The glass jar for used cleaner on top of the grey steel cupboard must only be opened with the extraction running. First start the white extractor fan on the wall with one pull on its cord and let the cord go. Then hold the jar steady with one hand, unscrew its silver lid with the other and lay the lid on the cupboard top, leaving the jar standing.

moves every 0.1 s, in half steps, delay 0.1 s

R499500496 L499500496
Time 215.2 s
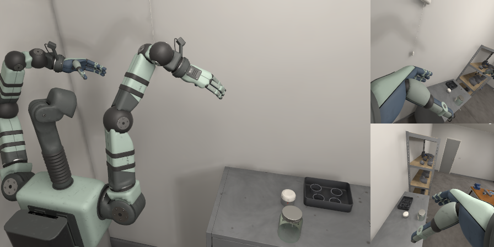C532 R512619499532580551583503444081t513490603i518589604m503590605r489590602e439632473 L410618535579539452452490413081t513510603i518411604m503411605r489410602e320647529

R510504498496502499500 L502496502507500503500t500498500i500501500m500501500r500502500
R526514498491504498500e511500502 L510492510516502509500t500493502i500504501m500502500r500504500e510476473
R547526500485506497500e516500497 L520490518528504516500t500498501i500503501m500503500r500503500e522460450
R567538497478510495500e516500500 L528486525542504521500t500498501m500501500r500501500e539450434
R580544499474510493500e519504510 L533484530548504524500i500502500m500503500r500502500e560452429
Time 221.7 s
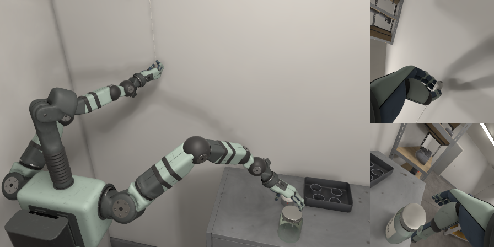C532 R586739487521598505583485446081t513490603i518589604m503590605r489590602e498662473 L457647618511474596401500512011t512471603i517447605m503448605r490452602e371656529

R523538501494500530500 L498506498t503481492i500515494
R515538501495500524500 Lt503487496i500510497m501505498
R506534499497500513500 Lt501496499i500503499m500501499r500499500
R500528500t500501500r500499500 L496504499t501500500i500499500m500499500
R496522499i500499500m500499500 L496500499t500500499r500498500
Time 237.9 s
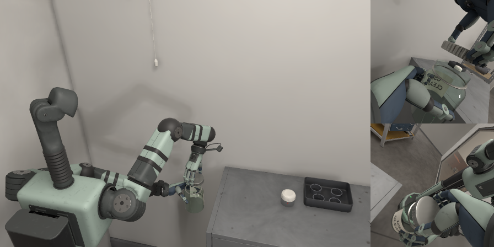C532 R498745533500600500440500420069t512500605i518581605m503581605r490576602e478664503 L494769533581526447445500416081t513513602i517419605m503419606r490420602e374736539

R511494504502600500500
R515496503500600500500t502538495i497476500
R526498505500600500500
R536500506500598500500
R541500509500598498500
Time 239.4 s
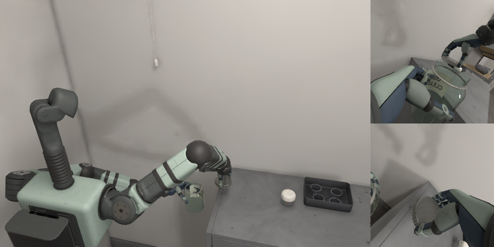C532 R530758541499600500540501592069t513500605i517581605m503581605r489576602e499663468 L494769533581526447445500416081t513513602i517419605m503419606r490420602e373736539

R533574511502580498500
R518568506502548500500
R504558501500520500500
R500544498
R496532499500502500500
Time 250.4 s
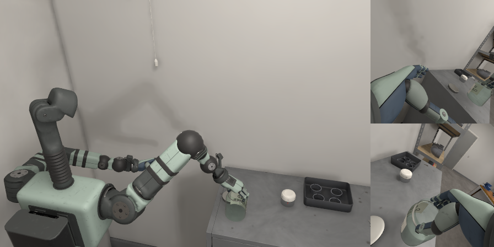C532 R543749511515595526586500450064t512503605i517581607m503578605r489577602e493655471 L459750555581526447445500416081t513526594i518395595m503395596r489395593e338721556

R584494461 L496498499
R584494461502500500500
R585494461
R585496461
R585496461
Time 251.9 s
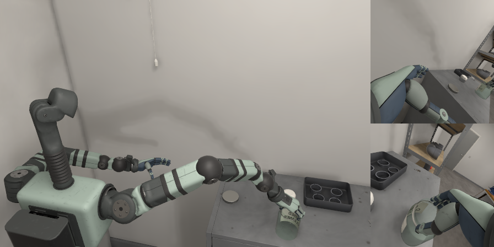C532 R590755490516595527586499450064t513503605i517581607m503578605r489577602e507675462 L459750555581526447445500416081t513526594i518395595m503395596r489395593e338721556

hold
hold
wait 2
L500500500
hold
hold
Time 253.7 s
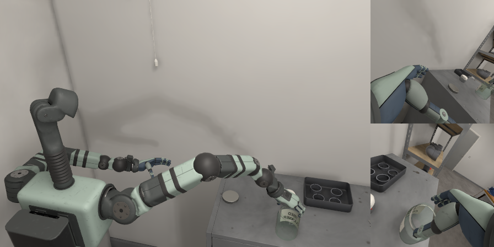C532 R588747490516595527586500450079t513494604i518584606m503586605r489585602e505670460 L459750555581526447445500416081t513526594i518395595m503395596r489395593e338721556

R448400485e445420492
R439408483i500503499r500502500e432414507
R448428485e441434509
R464452487e459460509
R484476493
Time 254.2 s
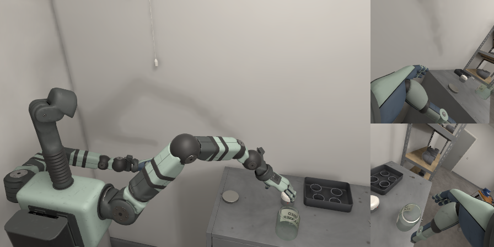C532 R575724487516595527587500450081t513489603i518589604m503590605r489590602e490649457 L459750555581526447445500416081t513526594i518395595m503395596r489395593e338721556

R495492497
hold
hold
hold
hold
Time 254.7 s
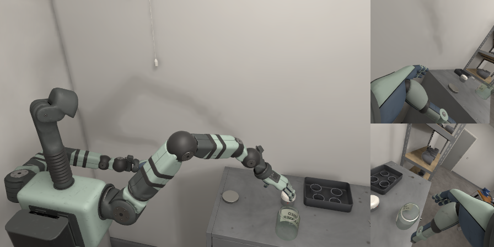C532 R575722486515595527587500450081t513489603i518589604m503590605r489590602e487647457 L460750555581526447445500416081t513526594i518395595m503395596r489395593e338721556

hold
R498496500
hold
hold
hold
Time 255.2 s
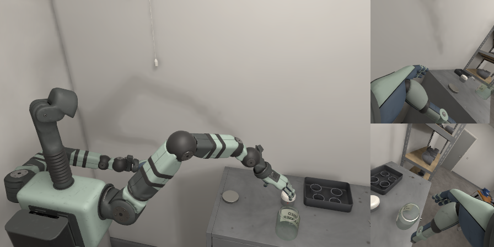C532 R574722487515595527587500450081t513489603i518589604m503590605r489590602e487647458 L459750555581526447445500416081t513526594i518395595m503395596r489395593e338721556

hold
hold
hold
hold
hold
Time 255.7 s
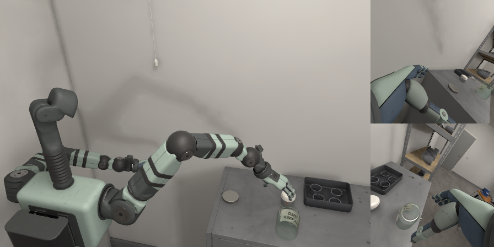C532 R574722487515595527587500450081t513489603i518589604m503590605r489590602e487647458 L459750555581526447445500416081t513526594i518395595m503395596r489395593e338721556

hold
hold
hold
hold
hold
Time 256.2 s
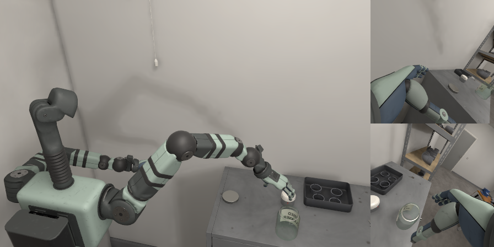C532 R574722487515595527587500450081t513489603i518589604m503590605r489590602e487647458 L459750555581526447445500416081t513526594i518395595m503395596r489395593e338721556

done
